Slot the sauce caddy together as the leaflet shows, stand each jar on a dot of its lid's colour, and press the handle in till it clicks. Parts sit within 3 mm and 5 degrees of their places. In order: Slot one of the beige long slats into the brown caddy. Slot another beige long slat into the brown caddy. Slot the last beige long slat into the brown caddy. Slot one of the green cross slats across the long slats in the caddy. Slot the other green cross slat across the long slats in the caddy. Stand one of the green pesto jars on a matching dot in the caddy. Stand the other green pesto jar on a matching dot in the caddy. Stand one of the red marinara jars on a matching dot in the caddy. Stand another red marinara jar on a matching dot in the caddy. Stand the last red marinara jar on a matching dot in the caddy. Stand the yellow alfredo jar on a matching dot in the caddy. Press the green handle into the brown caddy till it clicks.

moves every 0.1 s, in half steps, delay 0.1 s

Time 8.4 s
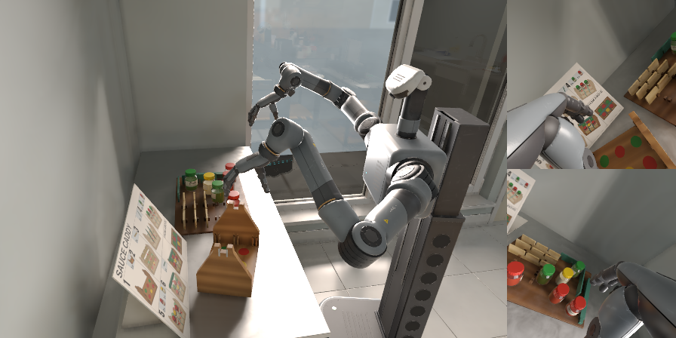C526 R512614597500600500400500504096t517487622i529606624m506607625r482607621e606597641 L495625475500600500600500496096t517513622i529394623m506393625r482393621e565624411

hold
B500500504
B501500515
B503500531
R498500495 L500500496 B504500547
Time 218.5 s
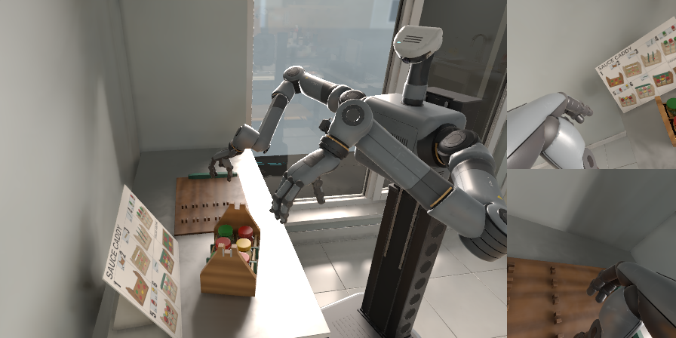C526 R468659560500600500415500553056t517510624i527583625m506583625r487540566e543569609 L526597410500600500590500544096t517513622i529394623m506393625r482393621e618596387

R474530597502538501500e496504499
R473528595502536501500e493502495
R473528595500536500500
R475530595500538500500
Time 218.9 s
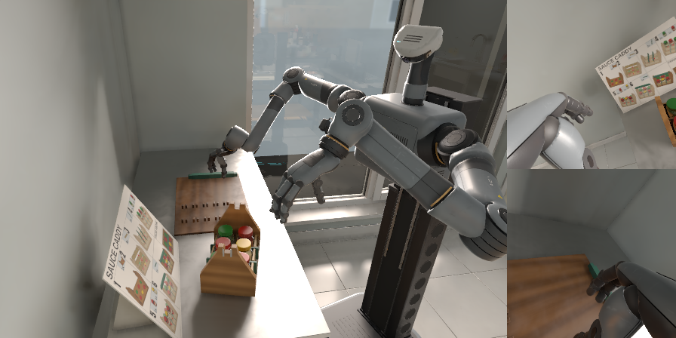C526 R462666581500600500434500575056t517510624i527583625m506583625r487540566e543570609 L526597410500600500590500544096t517513622i529394623m506393625r482393621e618595387

R475530595502538501500
R475530595502538501500
R475528594502536501500
R477524584502532501500
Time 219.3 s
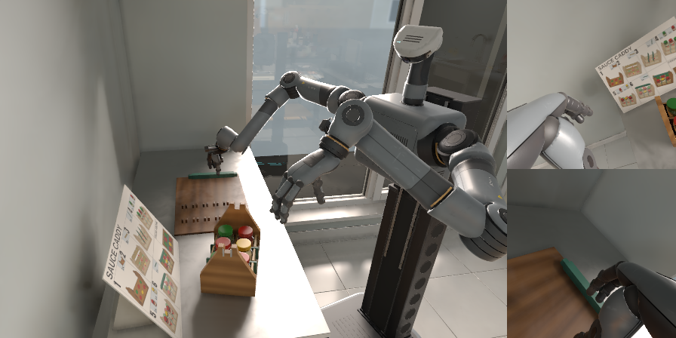C526 R456672602501600500458501591056t517510624i527583625m506583625r487540566e540575606 L526597410500600500590500544096t517513622i529394623m506393625r482393621e618596387

R481522574502528501500
R484518562499524502500
R486514550499520502500
R491506529502512501500
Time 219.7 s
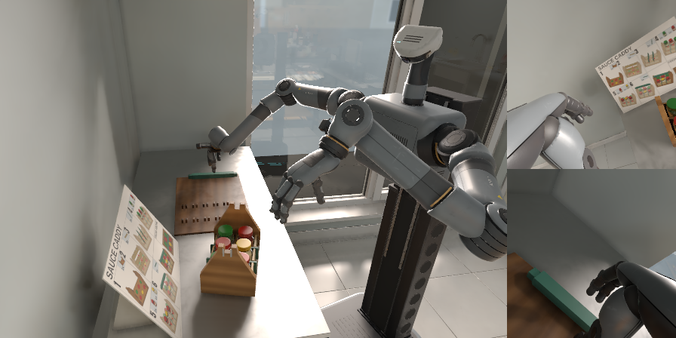C526 R452678619500600499478501598056t517510624i527583625m506583625r487540566e536581603 L526597410500600500590500544096t517513622i529394623m506393625r482393621e618596387

hold
hold
hold
R506512502t500503500i500498500m500497500e497500497
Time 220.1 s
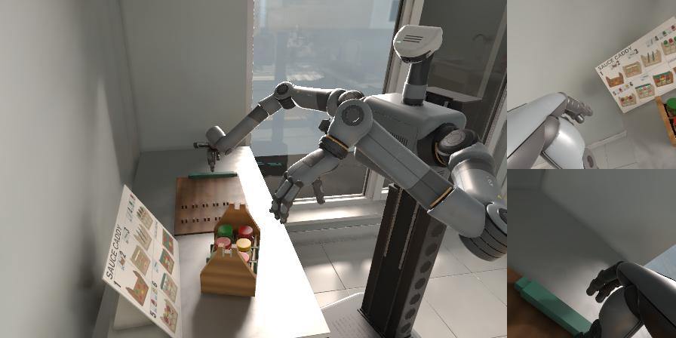C526 R451679622500600500484500599056t517510624i527583625m506583625r487540566e534584601 L526597410500600500590500544096t517513622i529394623m506393625r482393621e618596387

R507528505t500505500i500496500m500495500e497504492
R506536502t500505500i500496500m500495500e493516491
R502538501t500504500i500495500m500495500
R500536500t500504500i500495500m500495500
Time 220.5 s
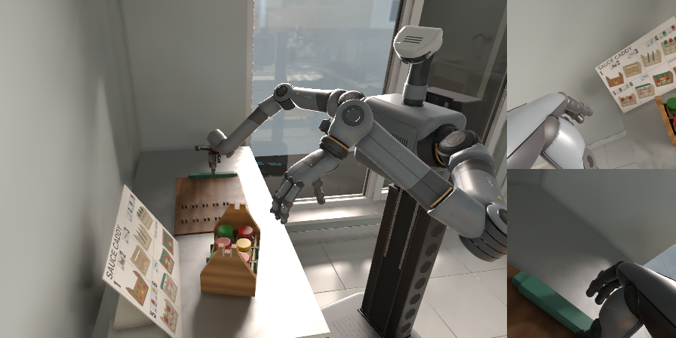C526 R452683623500600500484500599048t517514624i527580625m506579625r487540566e533585600 L526597410500600500590500544096t517513622i529394623m506393625r482393621e618596387

R501532498t500504500i500496500m500497500
R500518500t500502500
Rt500509499i500494499m500495499r500500499
R502500501t500501500i500498500m500499500r500500501
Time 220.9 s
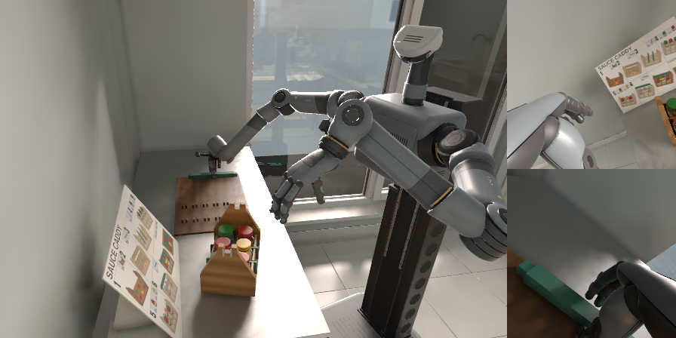C526 R452690623500600500484500599040t517518624i526575625m506574625r487540566e532590597 L526597410500600500590500544096t517513622i529394623m506393625r482393621e618596387

Ri500501500m500501500
Rt500501500i500498500m500498500r500500501
Rt500504500i500495500m500495500
hold
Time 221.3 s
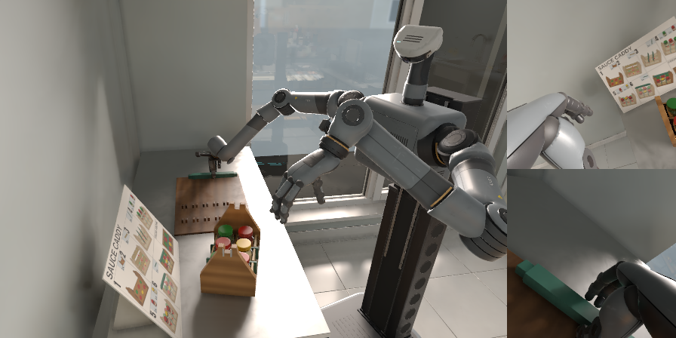C526 R452690623500600500484500599035t517521623i526573625m506573625r487540567e532590597 L526597410500600500590500544096t517513622i529394623m506393625r482393621e618595387

Rt500504500i500495500m500495500
Rt500504500i500495500m500495500
Rt500504500i500495500m500495500
Rt500504500i499495500m500495500
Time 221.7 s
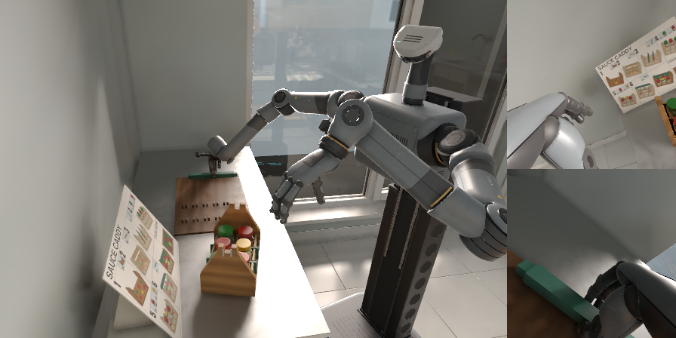C526 R452690623500600500484500599023t517526623i525566625m506566625r487540567e532590597 L526597410500600500590500544096t517513622i529394623m506393625r482393621e618595387

Rt500506499i500496499m500497499r500500499
Rt502521494i499490497m500491496r500500497
Rt504534486i499484493m500485492
R500496500t505537484i499482493m500484492r500500497
R500482500t505537483i498480492m500482491r500500497
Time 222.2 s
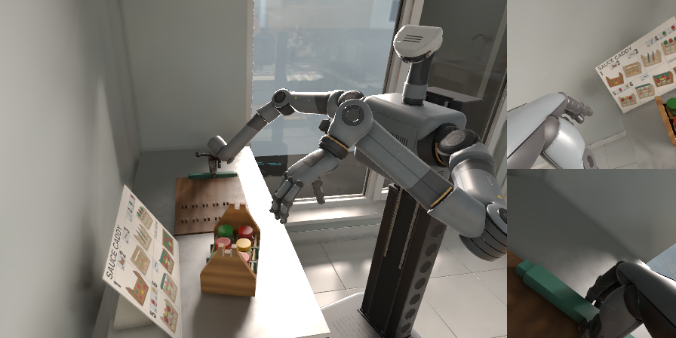C526 R452690623500600500484500599018t517528623i525563625m506563624r487540565e532590597 L526597410500600500590500544096t517513622i529394623m506393625r482393621e618595387

R500462500r500500497
R500446500r500500497
R501434496r500500497
R502424479500494500500
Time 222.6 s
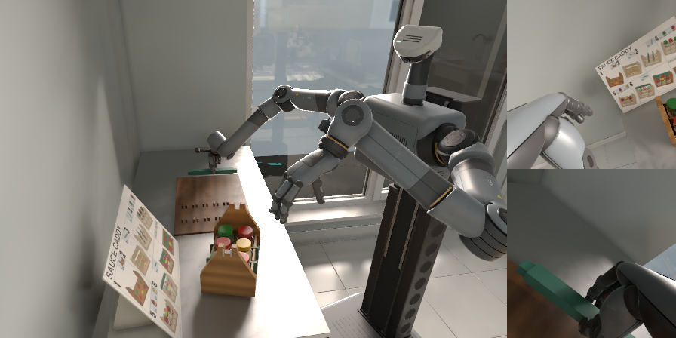C526 R452683623500600500484500599017t517529623i525563625m506563624r487540561e534585600 L526597410500600500590500544096t517513622i529394623m506393625r482393621e618595387

R501424455500488500500r500501497
R499444426500484500500
R499466407500478500500
R499478396498476499500r500501499e498482495
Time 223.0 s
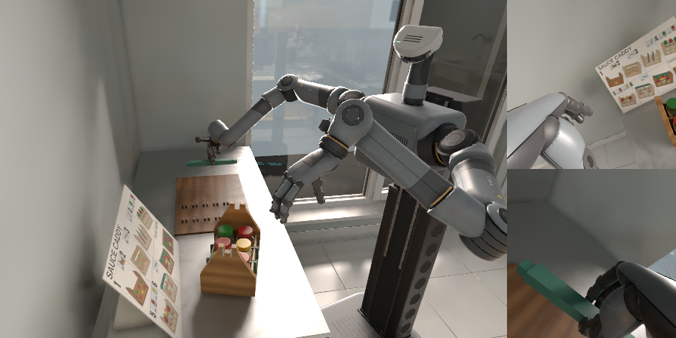C526 R452668614499600500476499597017t517529623i525563625m506563624r487541558e538576605 L526597410500600500590500544096t517513622i529394623m506393625r482393621e618595387

R499478396498476499500e493484491
R499478396501474498500e490490487
R499478394500474500500
R501478395498476499500
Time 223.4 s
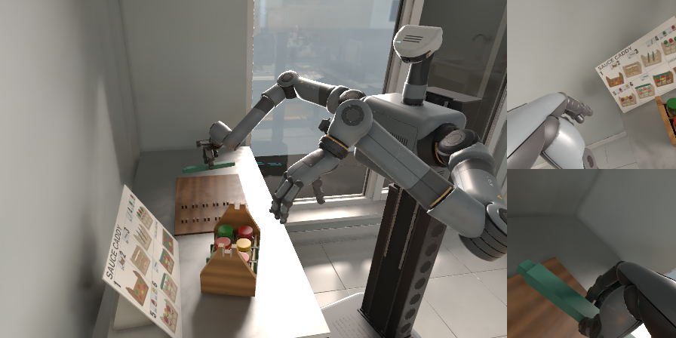C526 R452664594499600500461500592017t517529623i525563625m506563624r487542557e537573603 L526597410500600500590500544096t517513622i529394623m506393625r482393621e618595387

R503480396498476499500
R505480396500474500500
R507478397500474500500
R509478396500474500500e481492473
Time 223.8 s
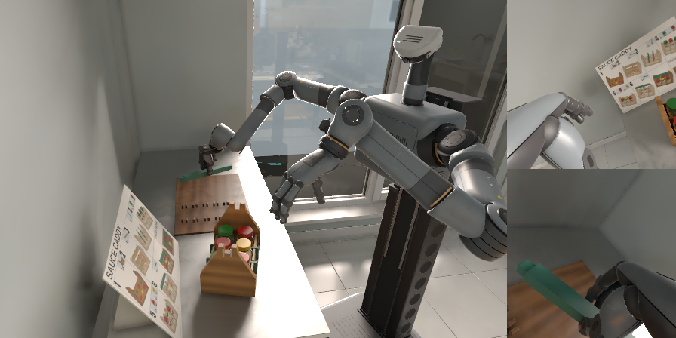C526 R452659569499600500442500581017t517529623i525563625m506563624r487542557e534573600 L526597410500600500590500544096t517513622i529394623m506393625r482393621e618596387

R512476395500474500500e480492470
R517478399500476500500
R521478399498476499500
R523478399499474497500
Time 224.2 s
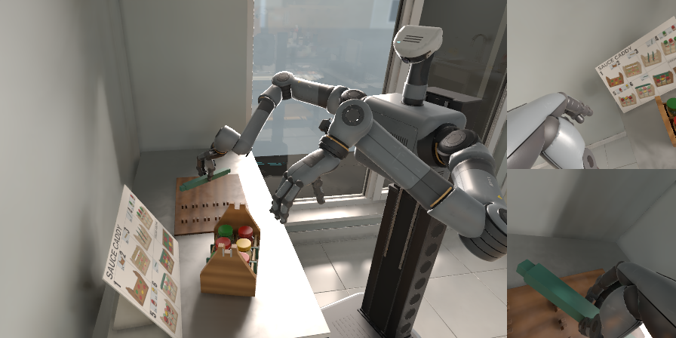C526 R455654546499600500428499569017t517529623i525563625m506563624r487542557e530572594 L526597410500600500590500544096t517513622i529394623m506393625r482393621e618596387

R525478400500474500500
R530478400500474500500e482494465
R531476401500474500500
R535478402498474499500
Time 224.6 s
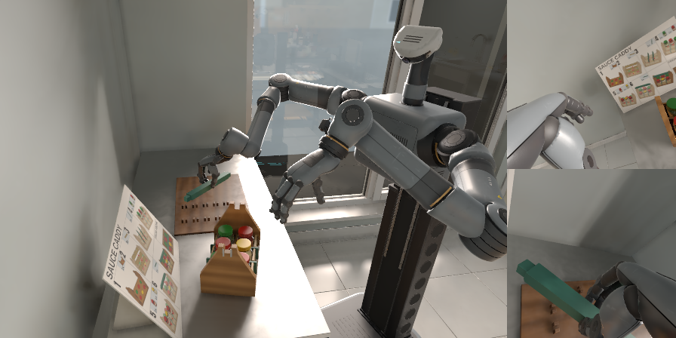C526 R460649525500600500416500554017t517529623i525563625m506563624r487542557e526572587 L526597410500600500590500544096t517513622i529394623m506393625r482393621e618596387

R539478404498476499500
R541478404500476500500e483498457
R543478405500476500500e483494450
R543478405500474500500e485494446
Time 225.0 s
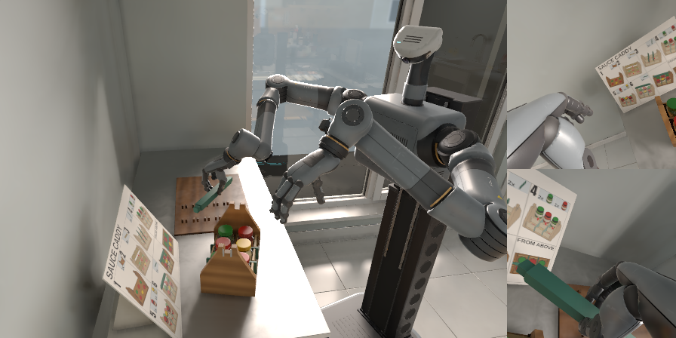C526 R468645504500600500407500537017t517529623i525563625m506563624r487542557e522572578 L526597410500600500590500544096t517513622i529394623m506393625r482393621e618596387

R543478405500474500500e487498447
R543478405500476500500e489500448
R542478407498476499500e491498442
R540486412498476499500e494496446
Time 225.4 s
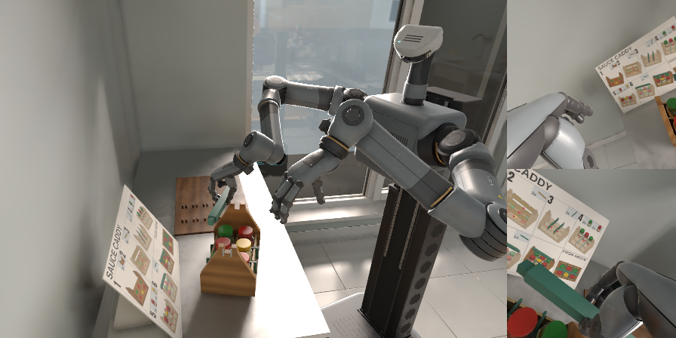C526 R477640483500600500402500519017t517529623i525563625m506563624r487542557e519571567 L526597410500600500590500544096t517513622i529394623m506393625r482393621e618595387

R535496424500480500500
R523514453500488500500
R510528480498494499500
R501524498
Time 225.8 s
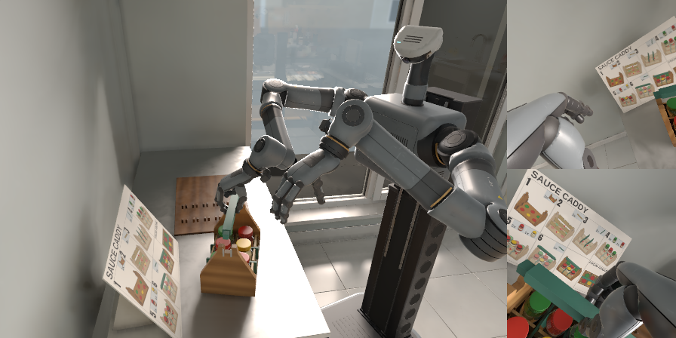C526 R485639467500600500400500505017t517529623i525563625m506563624r487542557e518572556 L526597410500600500590500544096t517513622i529394623m506393625r482393621e618596387

hold
hold
hold
R504506501
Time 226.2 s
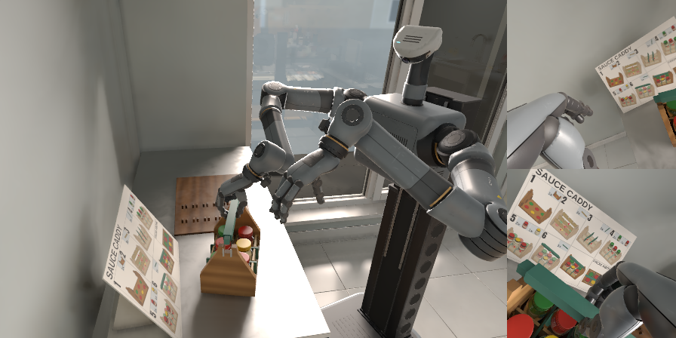C526 R485643467501600499400501504017t517529623i525563625m506563624r487542557e518574556 L526597410500600500590500544096t517513622i529394623m506393625r482393621e618596387

R506512502500502500500
R503518503
R501520503501502503500
R500522500
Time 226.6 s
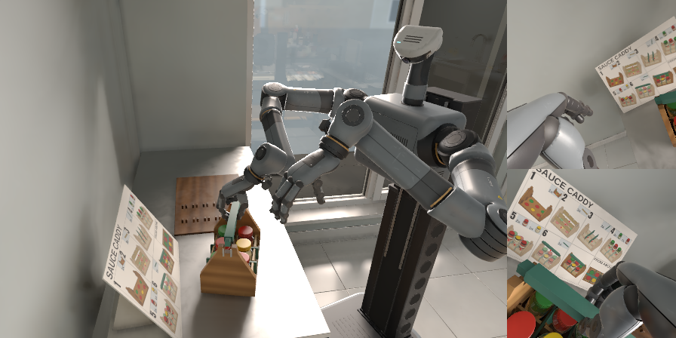C526 R486645467501600500400501505017t517529623i525563625m506563624r487542557e517575556 L526597410500600500590500544096t517513622i529394623m506393625r482393621e618596387

R500524500500500500500
R500522500
R500518500
R500510500
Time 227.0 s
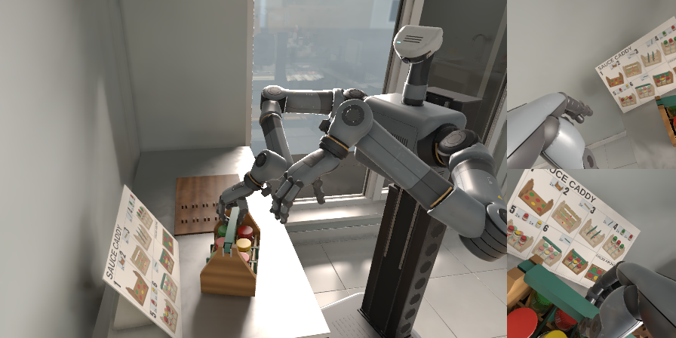C526 R485650467500600500400500505017t517529623i525563625m506563624r487542557e517578555 L526597410500600500590500544096t517513622i529394623m506393625r482393621e618596387

hold
hold
hold
R500512500
R500516500e499500497
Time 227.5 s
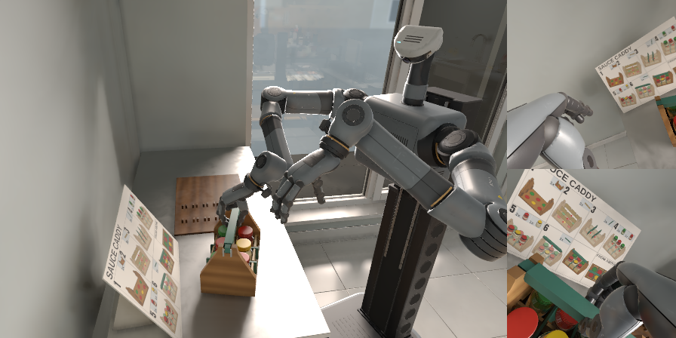C526 R485650467500600500400500505017t517529623i525563625m506563624r487542557e517578555 L526597410500600500590500544096t517513622i529394623m506393625r482393621e618596387

R500522500
R500526500
R500530500
R500532500
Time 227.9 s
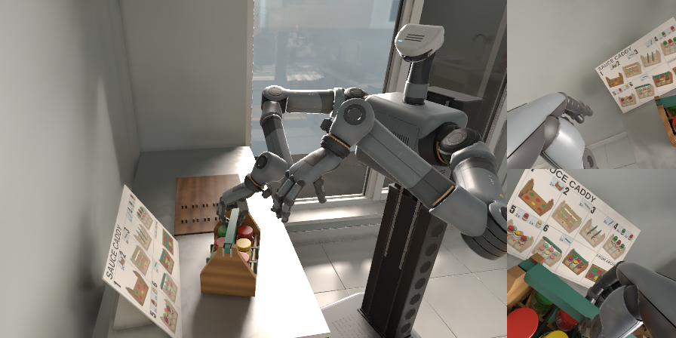C526 R485651467499600499400499505017t516529623i525563624m506563624r487542557e517578554 L526597411500600500590500544096t517513622i529394623m506393625r482393621e618595387

R500534500
hold
R500534500
R500532500
R500526500
R500518500
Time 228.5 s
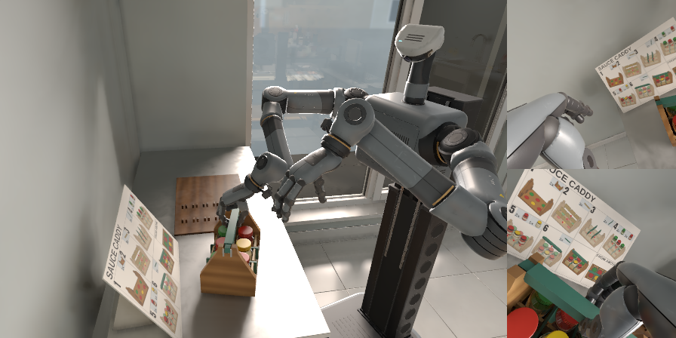C526 R485651467498600499400499505017t516529623i525563624m506563624r487542557e517578554 L527597411500600500590500544096t517513622i529394623m506393625r482393621e618595387

R501510498
R501502498
R501496498
R501492498
